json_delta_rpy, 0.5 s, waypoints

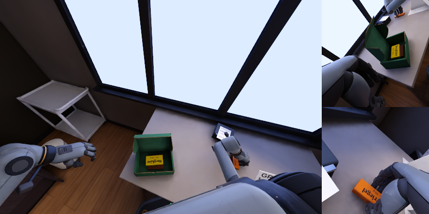R 247 -560 799, -1 -4 -100, -50 -87 4, 31, tips 17 24 123, 26 71 125, 6 72 124, -15 69 121. L 369 267 1029, 0 1 -100, -40 92 1, 31, tips 16 -23 123, 26 -70 124, 6 -71 125, -15 -71 121. Base. Head -14 46. Camera 128 -20 1547, 67 -17 -72, -25 -97 0

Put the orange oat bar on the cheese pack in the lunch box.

{"right": {"position": {"x": -0.5, "y": 0.8, "z": 27.8}, "rotation": {"roll": 0.0, "pitch": 0.0, "yaw": 0.3}, "grip": 0.16, "thumb": {"thumb_x": 0.0, "thumb_y": 7.5, "thumb_z": -1.0}, "index": {"index_x": 0.0, "index_y": -5.4, "index_z": -1.2}, "middle": {"middle_x": 0.0, "middle_y": -2.7, "middle_z": -0.8}, "ring": {"ring_x": -0.1, "ring_y": -1.2, "ring_z": -0.4}}, "left": {"position": {"x": -0.1, "y": -0.1, "z": -0.1}, "thumb": {"thumb_x": 0.1, "thumb_y": -0.4, "thumb_z": -0.1}, "index": {"index_x": 0.4, "index_y": 0.0, "index_z": 0.0}, "middle": {"middle_x": 0.0, "middle_y": -0.1, "middle_z": 0.0}, "ring": {"ring_x": 0.2, "ring_y": -0.1, "ring_z": 0.0}}, "base": {"forward": 0.1, "left": 0.0, "turn_left": 0.0}}
